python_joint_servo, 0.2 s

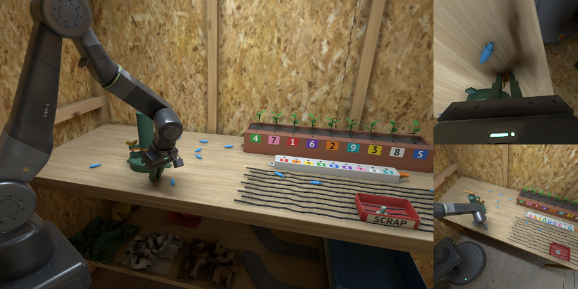R joints 4 34 96 29 56 -113, 476 5 878, -1 40 -91, -100 -1 0, 16. Torso joints 412. Base. Camera -8 -716 1341, 69 62 -38, 67 -74 0
arm.servo_j([0.068, 0.593, 1.678, 0.508, 0.974, -1.965])
arm.gripper.move(0.016)
torso.move(0.412)
base.move(0.000, 0.000, 0.000)

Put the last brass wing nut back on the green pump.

arm.gripper.move(0.000)
